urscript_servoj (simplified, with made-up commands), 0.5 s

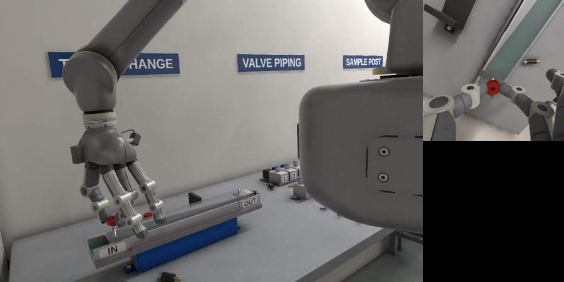R joints 40 55 50 109 -74 54 -153, 574 -12 133, 0 0 -100, -100 -3 0, 17, tips 0 -22 175, 30 94 176, 0 18 178, -30 103 173. Torso joints 899. Base. Camera 111 346 361, 51 -84 -17, -86 -51 -7
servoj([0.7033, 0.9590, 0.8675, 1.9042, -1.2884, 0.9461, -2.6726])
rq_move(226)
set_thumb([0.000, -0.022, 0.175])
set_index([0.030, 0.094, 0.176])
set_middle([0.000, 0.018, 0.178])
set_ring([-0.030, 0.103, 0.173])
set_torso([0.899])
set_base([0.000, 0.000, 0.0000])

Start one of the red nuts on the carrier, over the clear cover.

servoj([0.6953, 0.9704, 0.8574, 1.8979, -1.2941, 0.9382, -2.6641])
rq_move(252)
set_thumb([0.000, -0.008, 0.170])
set_index([0.030, 0.095, 0.176])
set_middle([0.000, -0.005, 0.168])
set_ring([-0.030, 0.109, 0.170])
set_base([0.000, 0.000, -0.0001])
